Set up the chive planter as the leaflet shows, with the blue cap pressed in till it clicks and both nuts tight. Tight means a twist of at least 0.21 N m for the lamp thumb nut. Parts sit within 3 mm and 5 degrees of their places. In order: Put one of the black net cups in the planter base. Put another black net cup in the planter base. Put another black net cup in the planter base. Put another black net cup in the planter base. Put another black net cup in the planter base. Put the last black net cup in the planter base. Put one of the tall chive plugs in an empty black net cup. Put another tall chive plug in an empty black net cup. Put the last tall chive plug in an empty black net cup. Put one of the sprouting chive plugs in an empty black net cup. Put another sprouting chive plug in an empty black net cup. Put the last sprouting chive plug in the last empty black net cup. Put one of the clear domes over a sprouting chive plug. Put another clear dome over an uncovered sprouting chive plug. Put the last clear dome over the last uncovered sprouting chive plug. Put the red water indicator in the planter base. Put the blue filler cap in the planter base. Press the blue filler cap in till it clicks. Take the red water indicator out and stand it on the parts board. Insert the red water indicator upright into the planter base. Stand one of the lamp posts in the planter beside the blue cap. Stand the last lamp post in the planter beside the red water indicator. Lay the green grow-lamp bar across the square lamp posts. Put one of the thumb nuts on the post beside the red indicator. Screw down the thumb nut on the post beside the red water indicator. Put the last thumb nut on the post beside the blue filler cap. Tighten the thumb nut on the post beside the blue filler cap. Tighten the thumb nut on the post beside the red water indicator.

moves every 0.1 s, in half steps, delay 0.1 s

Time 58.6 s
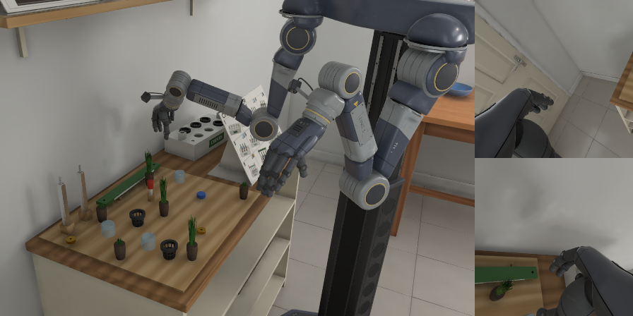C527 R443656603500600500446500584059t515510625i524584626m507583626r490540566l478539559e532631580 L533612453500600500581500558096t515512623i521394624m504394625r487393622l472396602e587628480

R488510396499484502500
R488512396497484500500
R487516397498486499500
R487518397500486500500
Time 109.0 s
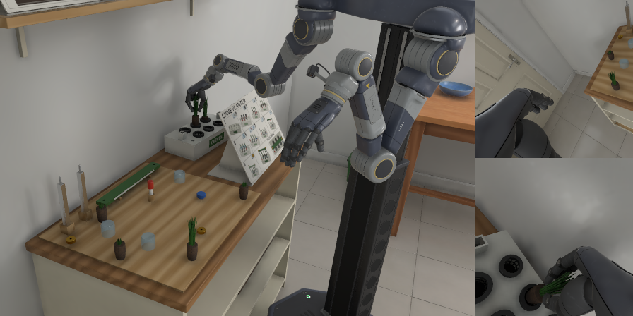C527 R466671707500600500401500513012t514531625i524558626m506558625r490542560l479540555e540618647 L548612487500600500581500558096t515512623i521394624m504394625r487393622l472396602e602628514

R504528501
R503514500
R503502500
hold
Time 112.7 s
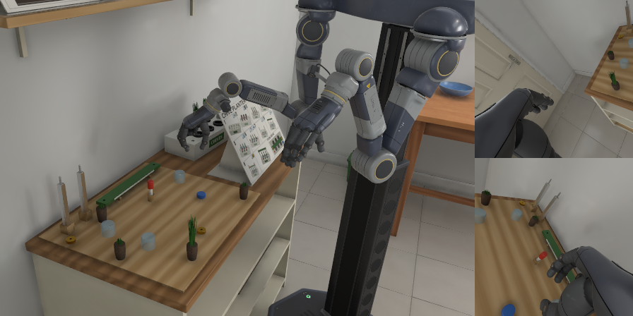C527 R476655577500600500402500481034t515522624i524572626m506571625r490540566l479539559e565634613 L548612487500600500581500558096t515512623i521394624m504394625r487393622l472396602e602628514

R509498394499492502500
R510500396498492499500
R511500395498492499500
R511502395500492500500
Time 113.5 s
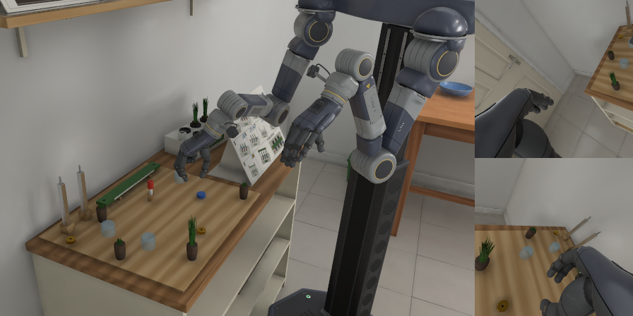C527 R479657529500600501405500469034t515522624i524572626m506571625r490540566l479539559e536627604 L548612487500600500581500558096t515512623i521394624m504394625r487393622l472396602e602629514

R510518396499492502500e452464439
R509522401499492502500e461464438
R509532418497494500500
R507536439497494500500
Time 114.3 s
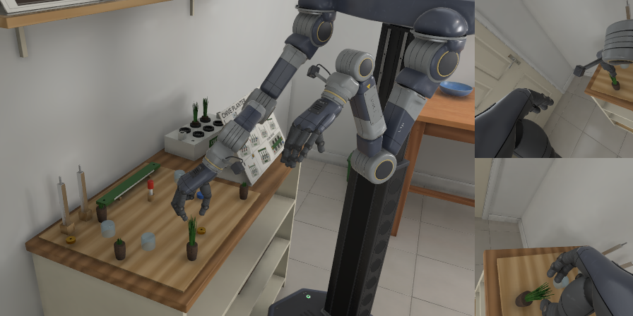C527 R481666500500600500408500462034t515522624i524572626m506571625r490540566l479539559e528619587 L549612487500600500581500558096t515512623i521394624m504394625r487393622l472396602e602629514

hold
R502500501
R500502500
hold
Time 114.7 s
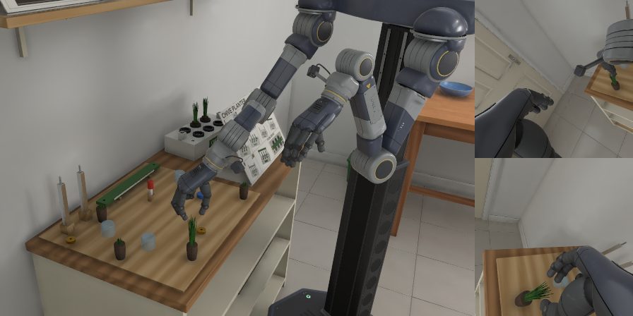C527 R481666500499600500408499462034t515522624i524572626m506571625r490540566l479539559e528619587 L549612487500600500581500558096t515512623i521394624m504394625r487393622l472396602e602629514

hold
hold
R500516503
R499536504
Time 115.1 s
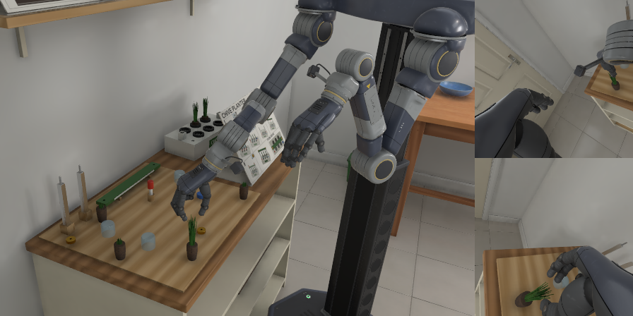C527 R481668500499600500408499462034t515522624i524572626m506571625r490540566l479539559e528619587 L549612487500600500581500558096t515512623i521394624m504394625r487393622l472396602e602629514

R500544503
R502544501
R502544501
R500542503500500500500
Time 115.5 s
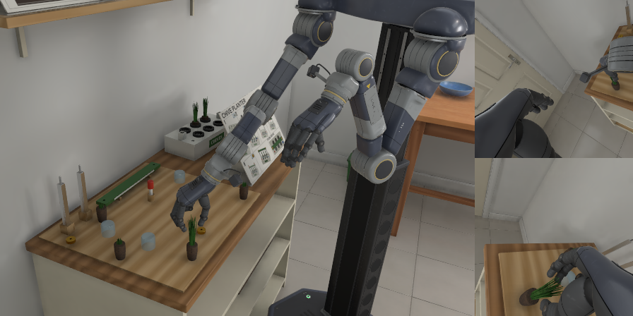C527 R481678500500600500408500462034t515522624i524572626m506571625r490540566l479539559e529619586 L548612487500600500581500558096t515512623i521394624m504394625r487393622l472396602e602629514

R502538504
R503530502
R502516501
hold
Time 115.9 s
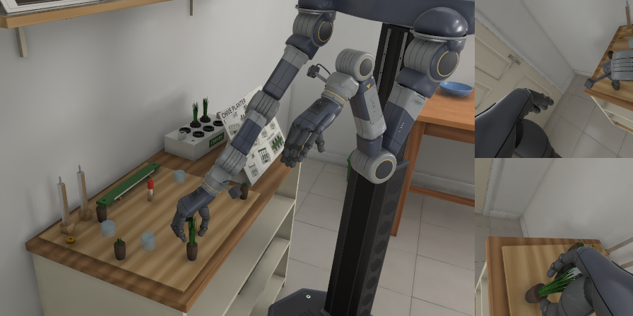C527 R481685500500600500408500462034t515522624i524572626m506571625r490540566l479539559e530620585 L549612487500600500581500558096t515512623i521394624m504394625r487393622l472396602e602629514

R502498501
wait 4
R502496504
hold
hold
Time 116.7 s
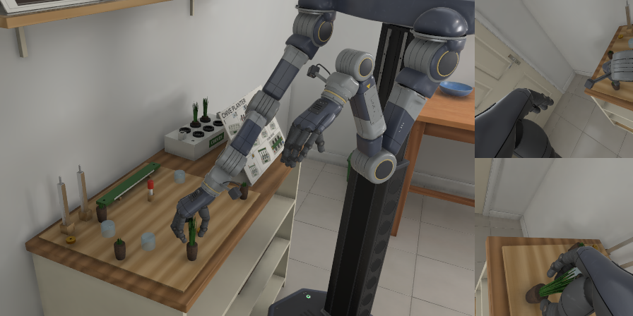C527 R481685500500600500408500462034t515522624i524572626m506571625r490540566l479539559e530620585 L549612487500600500581500558096t515512623i521394624m504394625r487393622l472396602e602629514

hold
Rt500504501i500493500m500495500
hold
Rt500505500i500493500m500495500
Rt500506500i500493500m500495500
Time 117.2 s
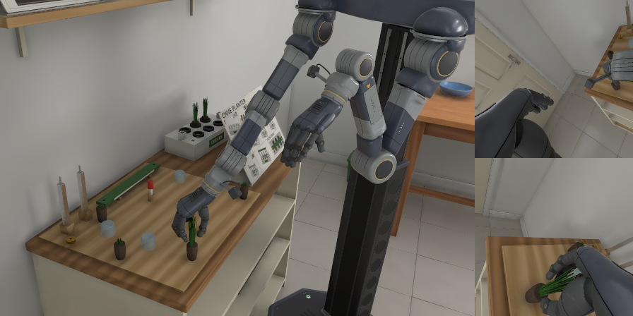C527 R481685500500600500408500462025t515526625i524565626m506566625r490540566l479539559e530620585 L549612487500600500581500558096t515512623i521394624m504394625r487393622l472396602e602629514

Rt500506500i500493500m500495500
Rt500505500i500493500m500495500
Rt500506500i499493500m500495500
Rt500501499i499498499m500495500
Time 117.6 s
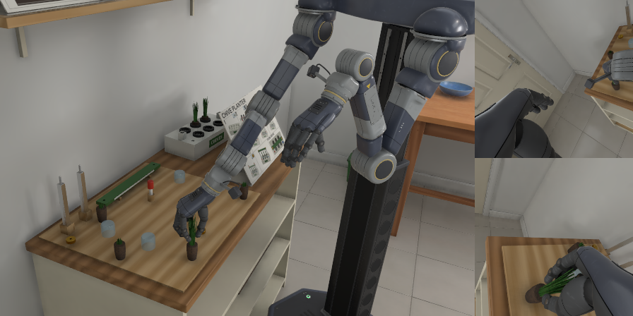C527 R481685500500600500408500462013t515531625i524559627m506560625r490540566l479539559e530620585 L549612487500600500581500558096t515512623i521394624m504394625r487393622l472396602e602629514

Rm500495500
Rt501506498i499494498m500499499
Rt501510498i499493499r500501498l500500498
Rr500500497
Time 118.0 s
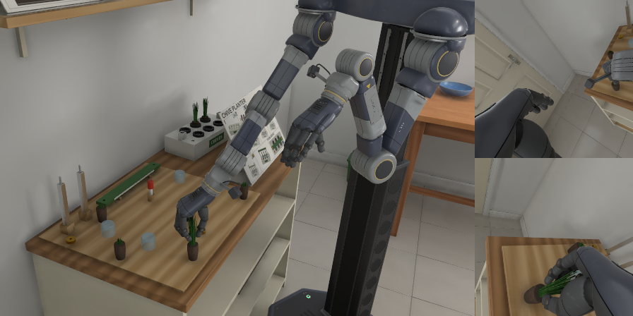C527 R481685500500600500408500462012t515531624i524557626m506559625r490540565l479539559e530620585 L549612487500600500581500558096t515512623i521394624m504394625r487393622l472396602e602629514

R502492501t501508499m500498499l501500497
R502478501i499494498r500500497l501501498
R497460510
R493444527500502500500e492504526
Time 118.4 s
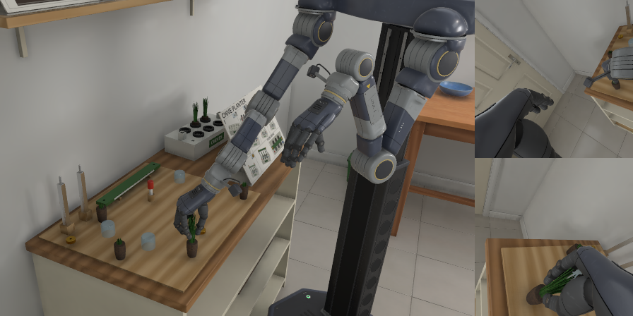C527 R480680501500600500408500462011t514532625i524557627m506559625r491540562l479540556e530620587 L549612487500600500581500558096t515512623i521394624m504394625r487393622l472396602e602629514

R487438550500504500500e494508540
R479442571t502508498r499501499l500500499e503516551
R473450586501504498500t502509498l500500498e510520556
R471458592i499494498m500497499r500501498
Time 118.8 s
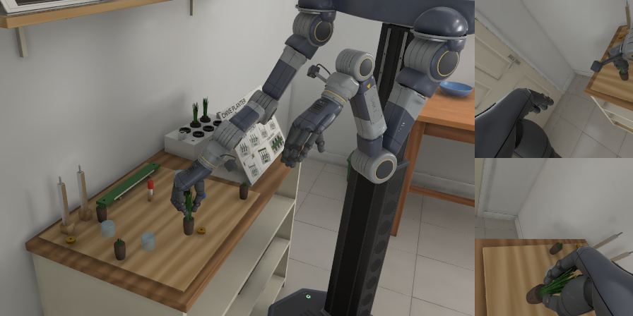C527 R476667515500600500407500464011t514532625i524556626m506559625r490541561l479540555e531624598 L549612487500600500581500558096t515512623i521394624m504394625r487393622l472396602e602629514

R470464594500504500500
R471470597500504500500
R472474598502504501500
R472476598502504501500
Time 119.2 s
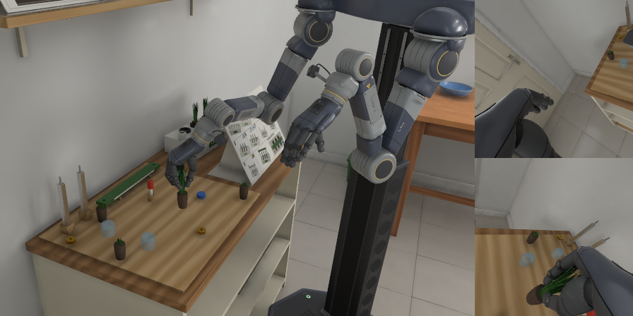C527 R469661536499600499406499467010t515532625i525556626m506559625r490541559l479540554e538628609 L548612487500600500581500558096t515512623i521394624m504394625r487393622l472396602e602629514

R474478599501504498500
R474480599501504498500e522506531
R476482600500504500500t502507498i498495499e522506528
R478484600500504500500r499500500e523506523
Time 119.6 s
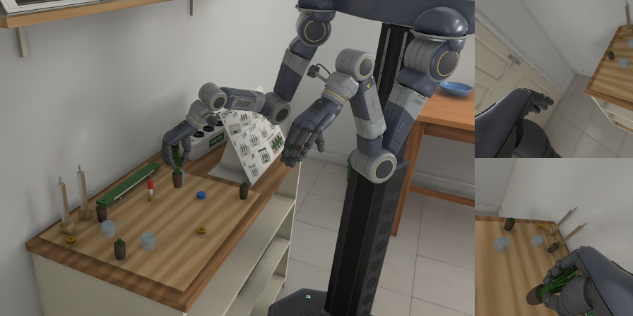C527 R463656559500600499405500470011t515532625i525556626m506559625r490541559l479540554e544630616 L548612487500600500581500558096t515512623i521394624m504394625r487393622l472396602e602628514

R480486601l500500501
R480486601502504501500t501507498r500500501
R483488603
R485488604500504500500
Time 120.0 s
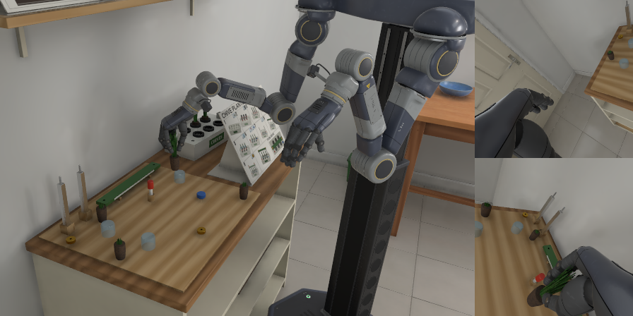C527 R458654581500600500404499472011t515532625i524556627m506559625r490541560l478540555e549631619 L548612487500600500581500558096t515512623i521394624m504394625r487393622l472396602e602628514

R486490603500506500500
R489492602
R490492604501504498500
R492492605501504498500
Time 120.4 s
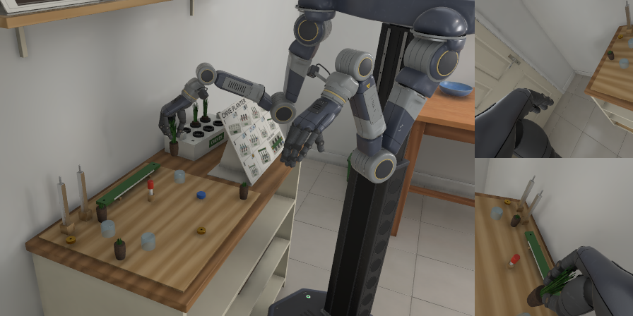C527 R455652604500600500403500476011t515532625i524556627m506559625r490541560l478540555e550631622 L548612487500600500581500558096t515512623i521394624m504394625r487393622l472396602e602628514

R495494604502504501500
R498496604502504501500e496494527
R499496605500504500500
R500496603500504500500
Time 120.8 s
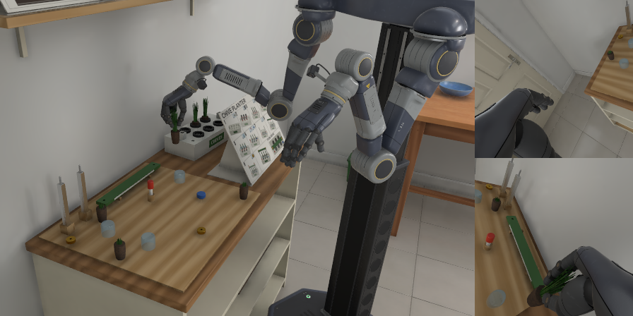C527 R453651628500600500402500478011t515532625i524556627m506559625r490541560l478540555e549630627 L548612487500600500581500558096t515512623i521394624m504394625r487393622l472396602e602629514

R500498603500504500500
R503500603500504500500t501508498i499495498
R506502605502504501500t501507498m500498499
R508504603502504501500t501508498
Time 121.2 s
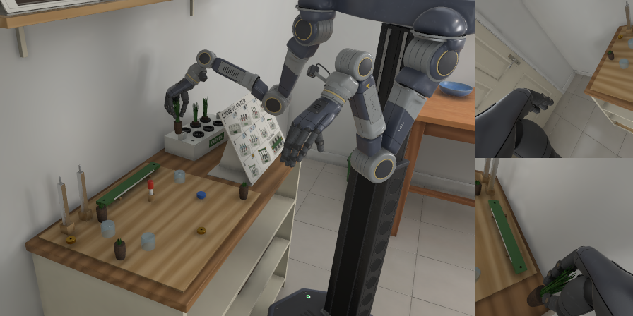C527 R453652651500600500402500481011t515532625i525556626m506559625r490541560l478540555e546627634 L548612487500600500581500558096t515512623i521394624m504394625r487393622l472396602e602629514

R508506603500504500500m500497499r500500499l500500499
R508510603500504500500t501509498
R509514602502506501500e489476544
R510520600
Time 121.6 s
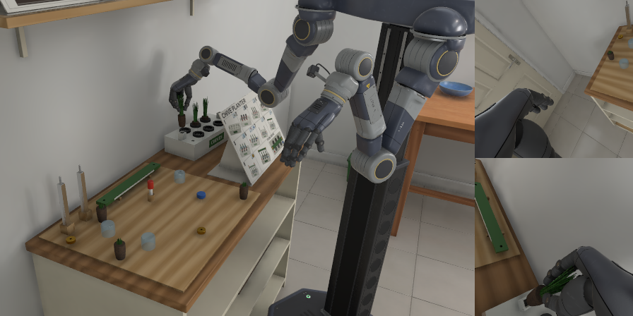C527 R455655674500600500401500484011t515532625i525556626m506559626r490541560l478540554e543622642 L548612487500600500581500558096t515512623i521394624m504394625r487393622l472396602e602629514

R511528589500504500500
R509536570500504500500
R506532546
R504514518
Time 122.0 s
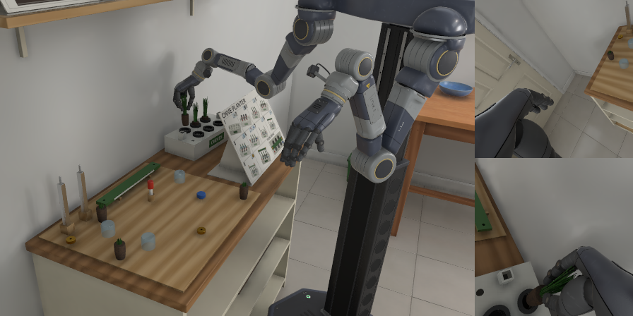C527 R456662690500600499401500487010t515532625i525556626m506559626r490541560l478540554e540618649 L548612487500600500581500558096t515512623i521394624m504394625r487393622l472396602e602629514

Rt501507498
hold
hold
R503498500r500500501l501500501
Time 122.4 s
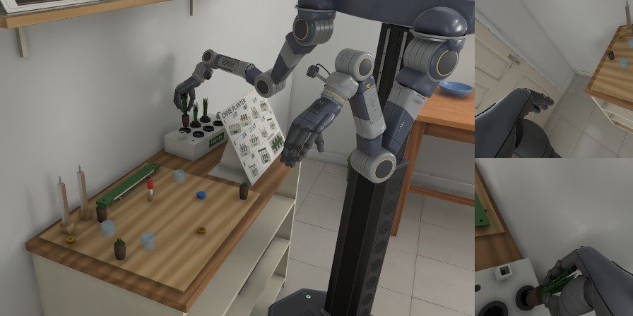C527 R456662691500600500401500487011t515532625i525556626m506559626r490541560l478540554e541618649 L548612487500600500581500558096t515512623i521394624m504394625r487393622l472396602e602629514

hold
hold
R502498497
hold
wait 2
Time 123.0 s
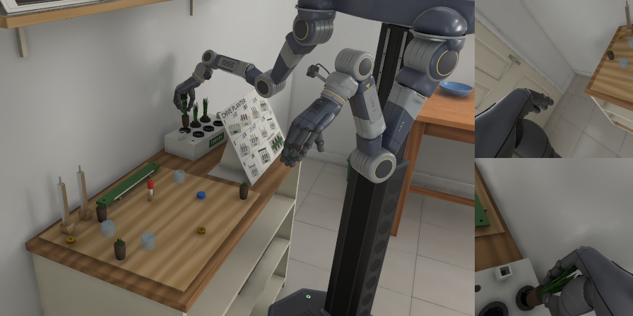C527 R456662690500600500401500487011t515532625i525556626m506559626r490541561l479540555e541618649 L548612487500600500581500558096t515512623i521394624m504394625r487393622l472396602e602629514

R501514498
R500530497
R501540496
R502540497
